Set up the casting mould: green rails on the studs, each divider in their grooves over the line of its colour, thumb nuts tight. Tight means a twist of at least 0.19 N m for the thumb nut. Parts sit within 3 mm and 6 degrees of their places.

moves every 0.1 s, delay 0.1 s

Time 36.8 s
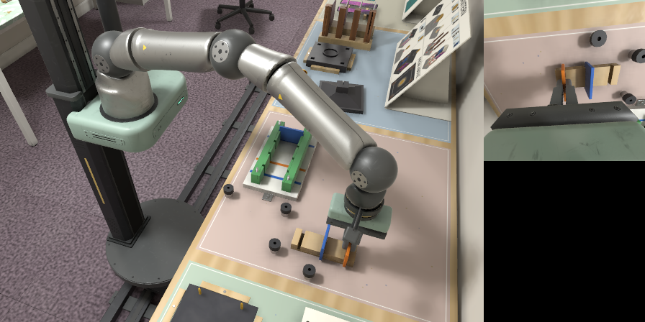C545 R555680371500600500406500534005e495604436

R499477501
R499474503500498500500
R496476509500494500500e499480513
R493480516500489500500e500473521
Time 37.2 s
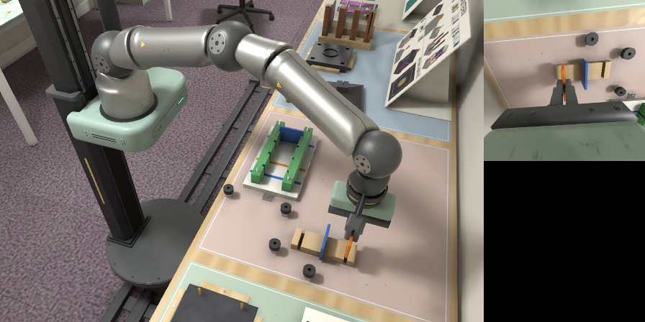C545 R554669372500600500405500531005e494597439

R489485525500484500500
R485490532500479501500
R481495539500474501500
R479499543500470500500
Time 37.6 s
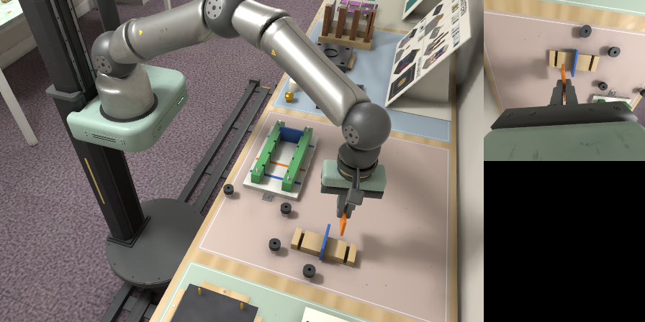C545 R550663381500600500400500509005e493585449

R478500546500469500500
R478500546500469501500
R479500545501469501500
R479500545501470501500
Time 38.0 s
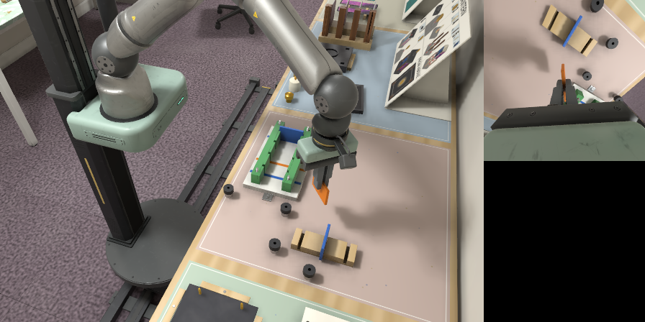C545 R539663404500600500409500458005e482564465

R478500545500470501500
R479500545500470500500
R480501542501471500500
R482502538500474501500
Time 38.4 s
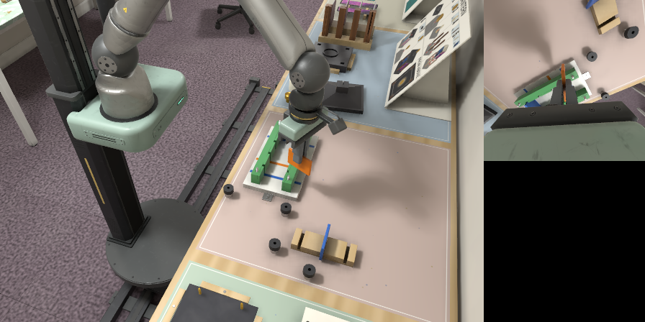C545 R531663421500600500434500425005e473555471

R486505531500479501500
R489507524500484500500
R493509514501490500500
R497508507500495500500
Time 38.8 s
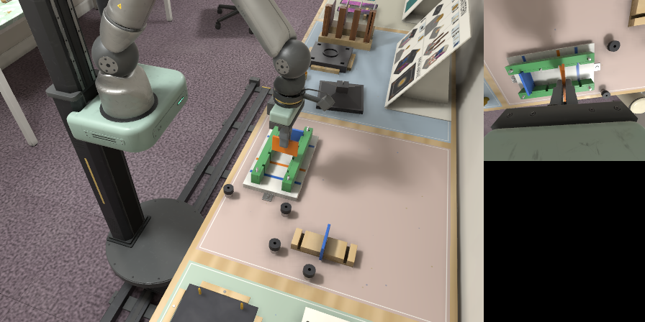C545 R524665435500600500462500407005e466549475

R499507503
R500505501
R500503500
R500502499
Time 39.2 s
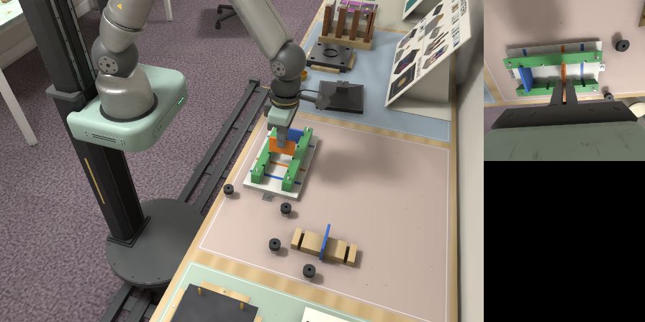C545 R523669437500600500466500406005e467550475

R500501500
R500501500
hold
hold
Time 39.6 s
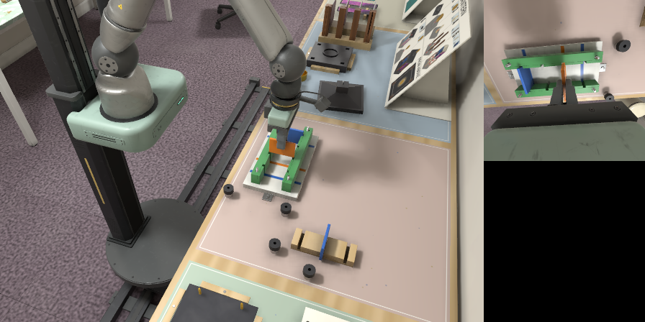C545 R523669437500600500466500406005e467550474

hold
R500502500
R500503500
R500504500
R500505500
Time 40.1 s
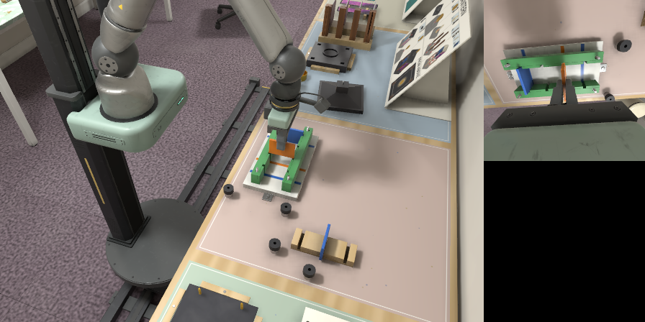C545 R523670437500600500466500406005e468550474

R500506500
R500506500
R500506500
R500505500e505503501
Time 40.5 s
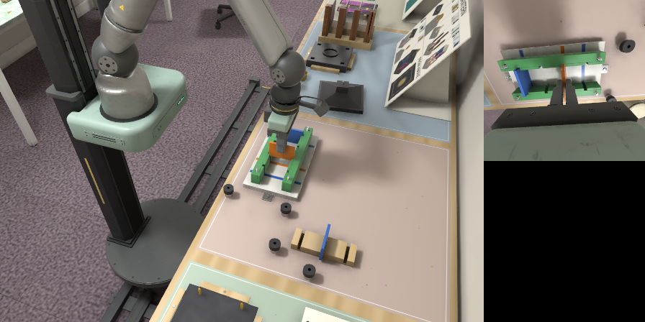C545 R523673437500600500466500406005e469551474

R500505499e505502501
R500505500e504502500
R500506500e503503499
R500506501e503503499
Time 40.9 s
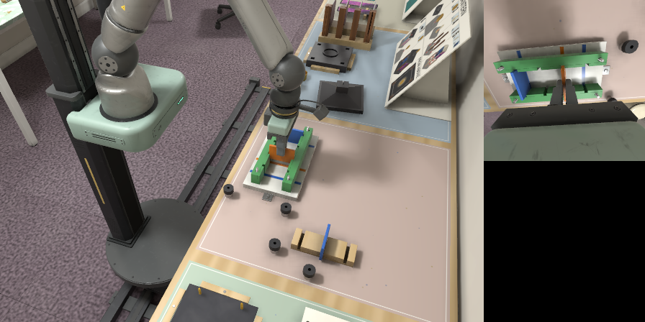C545 R523675437500600500466500406005e471553474

R500506500e503502499
R500505500e503502499
R500505500e503502499
R500505500e503502499
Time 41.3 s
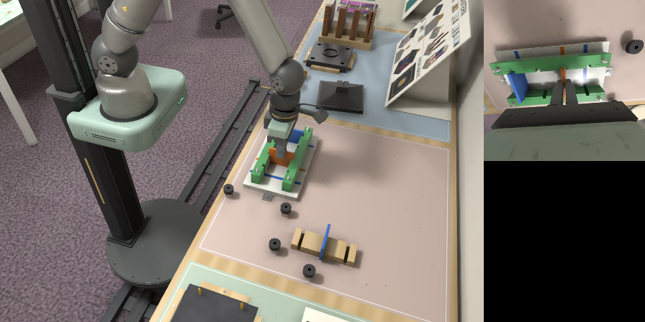C545 R523677437500600500466500406005e472553474

R500505500e503503498
R499505500e503503498
Re503502499
R500500500
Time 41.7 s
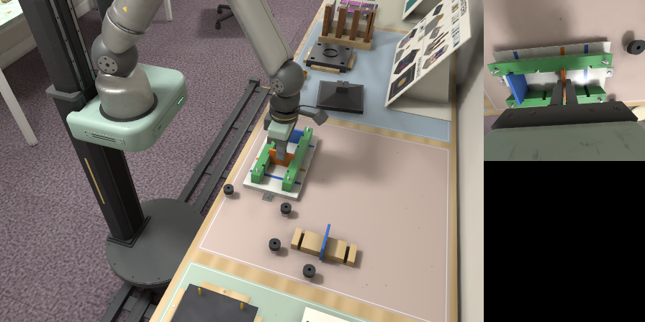C545 R523678437500600500466500406005e473554473

hold
hold
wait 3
R499500500500500500519
hold
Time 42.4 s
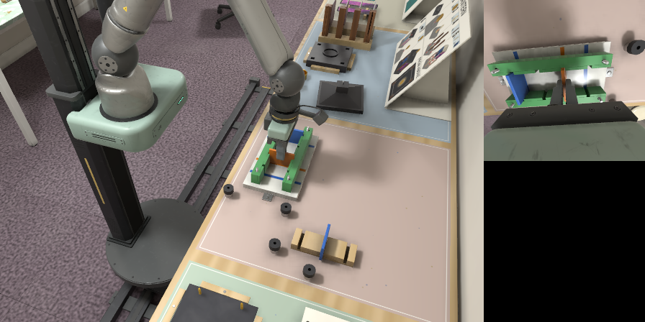C545 R523678437500600500466500406005e473554473

hold
hold
hold
R500498500
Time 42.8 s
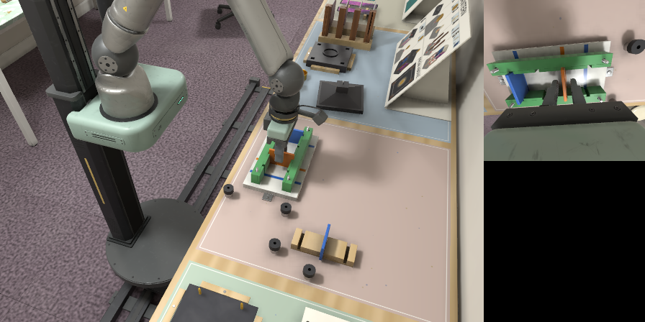C545 R523678437500600500466500406024e473554473

R500495500
R500491500
R501487498500501500500
R502485494500504500500
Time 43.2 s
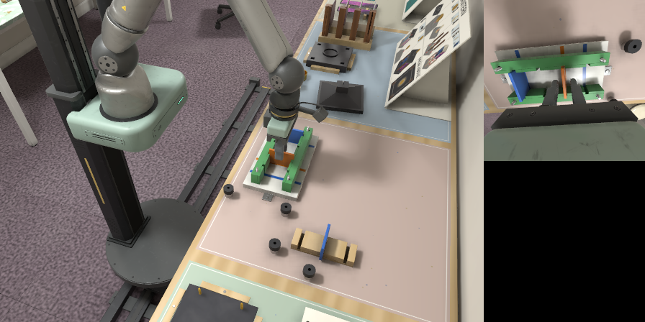C545 R523674436500600500466500406024e471552474

R504486487501509500500
R508488477500517500500
R510491467500524500500
R513495457500531500500
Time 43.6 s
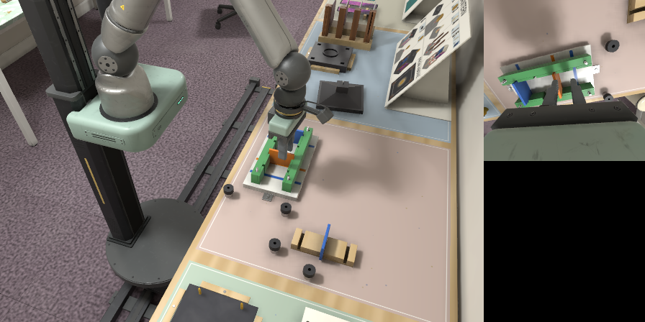C545 R526669429500600500448500414024e471552473

R516498449500537500503
R518499445500539500500
R518499444500540500500
R517500443500541500500
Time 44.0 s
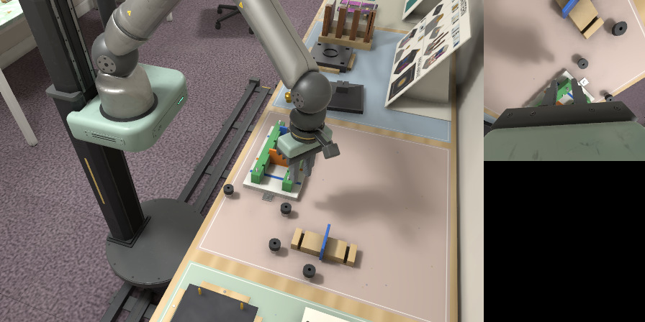C545 R533668406500600500411500455027e480561466

R517501445499540500500
R515502450499537499500
R513503458500531499500
R511503467500524499500
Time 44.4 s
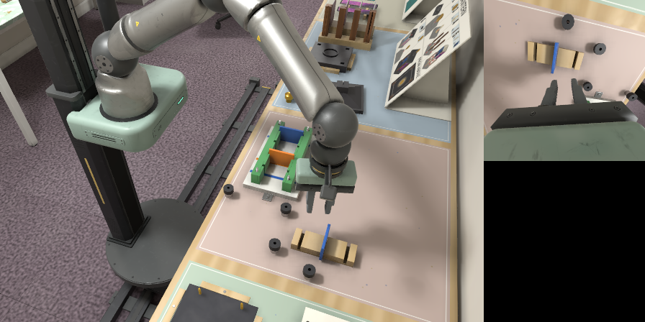C545 R541669382500600501402500517027e491581451

R508504477499517500500
R504503488499509500500
R502503494500504499500
R501503498
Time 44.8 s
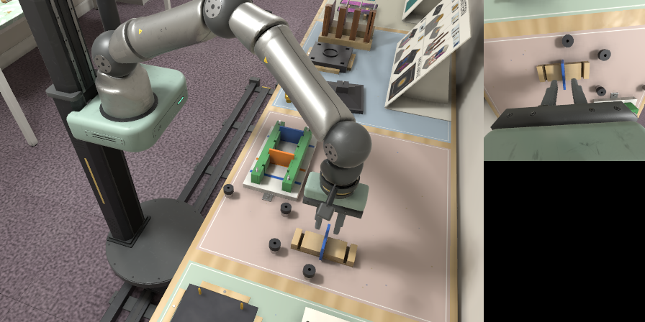C545 R543670375500600500406500534027e493587446

R500503500500500500500
hold
hold
hold
R500503500
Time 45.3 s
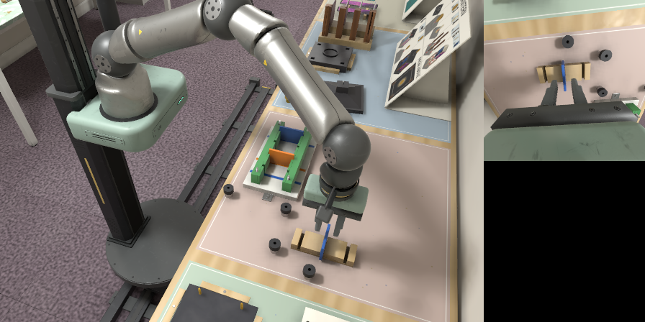C545 R543671375500600500406500534027e493587446

R500506500
R500510500
R500514500
R500516501
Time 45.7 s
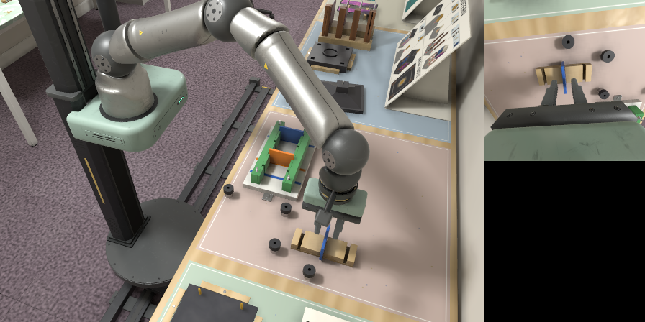C545 R543675375500600500406500534027e494589445

R500516500
R500512500
R500507500500500500473
R500503500
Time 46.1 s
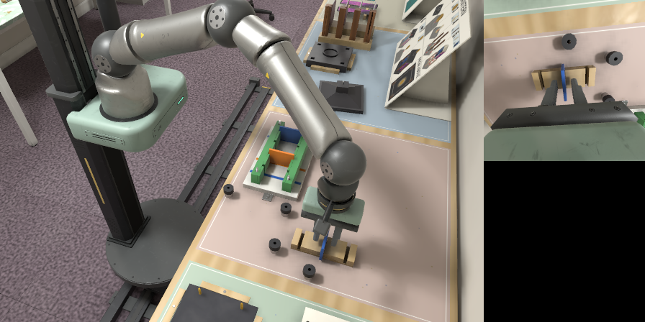C545 R543681375500600500406500534019e494591445

hold
hold
hold
R499498500
R499494500
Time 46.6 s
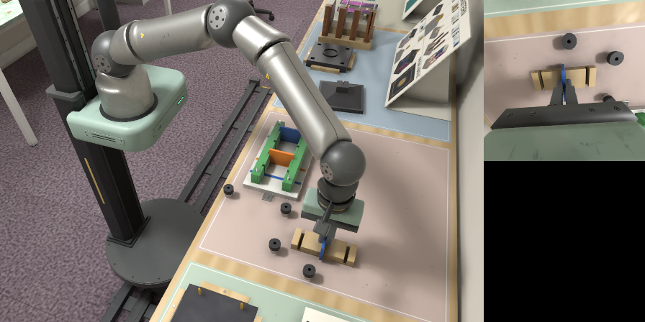C545 R543681375500600500406500534005e494591445

R500487500e500497504
R500482500
R500477501500499500500
R499474502500498500500
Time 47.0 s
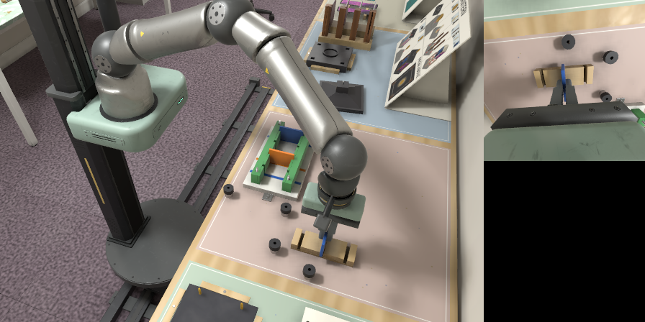C545 R543675375500600500406500534005e493588446

R497476507500494500500
R495481513500489500500
R491486519500483500500
R488490524500478501500
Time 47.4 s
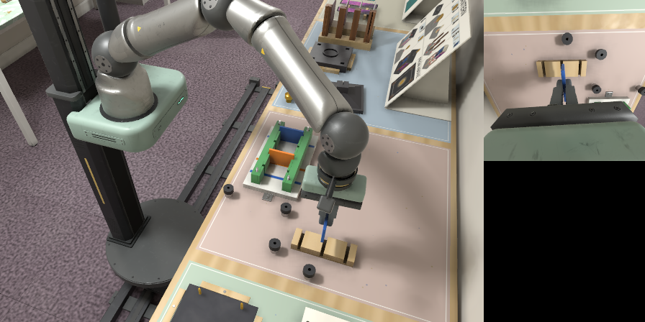C545 R541665379501600500402501522005e490579451

R487495530500474501500
R485499534500471500500
R484500535500470500500
R484499535500469500500
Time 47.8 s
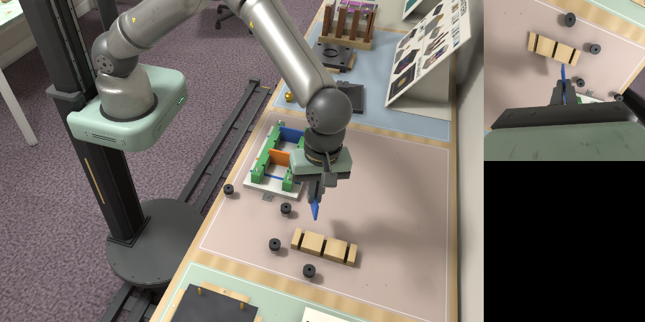C545 R536663390500600500401500486005e486570458

R484500534500469501500
R484500535501470501500
R484500535501470500500
R484500534500470500500
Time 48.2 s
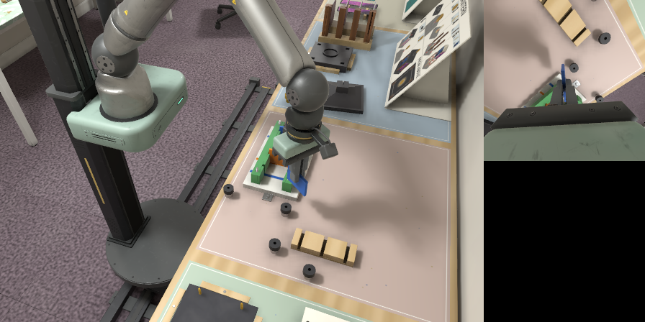C545 R528663406500600500418500443005e477559464

R485501532500471500500
R487502529500474501500e485488511
R489504523500479501500e490492509
R492507518500484500500
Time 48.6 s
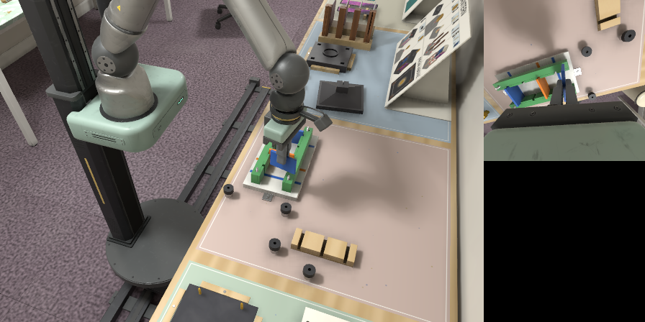C545 R521664421500600500454500411005e467551470

R495509511501490500500
R497508505501495500500
R499507502
R500505501
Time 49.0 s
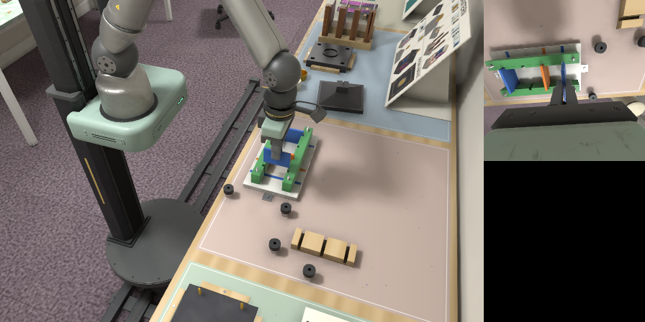C545 R519667425500600500466500406005e467550470

R501503500
R500503500
hold
R500501500
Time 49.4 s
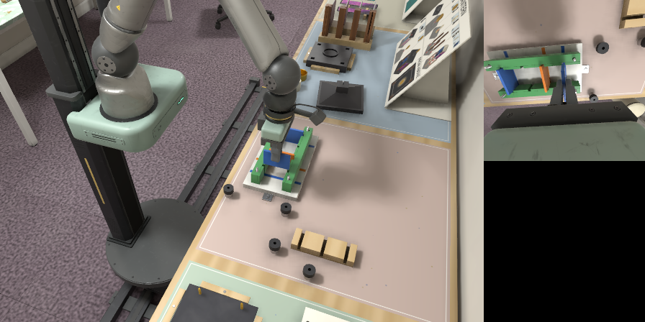C545 R519669426500600500466500406005e467551470

hold
hold
R500501500
R500502499
R499504499
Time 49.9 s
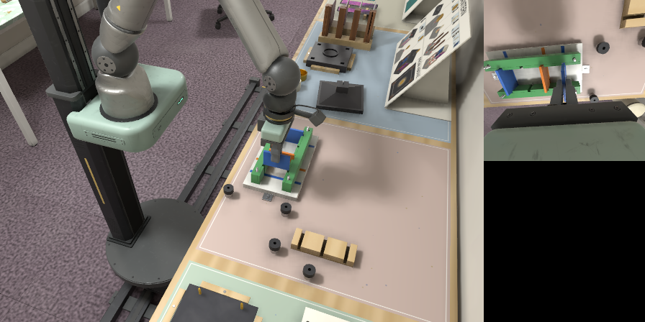C545 R519670425500600500466500406005e468551469

R499505500
R500505500
R501505500
R500505500
